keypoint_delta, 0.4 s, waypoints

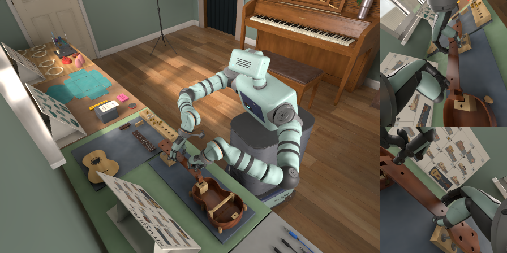R -110 885 783, 1 100 -2, -77 -1 -64, 31, tips 13 17 104, 20 61 105, 6 60 105. L -30 864 684, -1 100 0, 96 1 -27, 0, tips 18 -37 68, 15 -39 104, 5 -37 62. Base. Camera 1003, -4 66 75, 100 7 0

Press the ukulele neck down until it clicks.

R499508502490501486513500505t500516497i499491498m499492497 L498510500503500501503500501t501500500i500498501m500500500 B500500500
